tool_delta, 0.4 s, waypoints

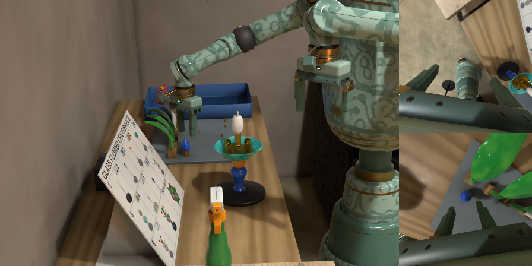R -72 748 1915, 0 100 0, -68 0 73, 45. L 257 486 1330, 1 100 0, -71 0 70, 110. Base. Camera 847, -2 37 93, 100 4 0

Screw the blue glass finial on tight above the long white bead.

R507502562500501500500 L500500500 B500500500
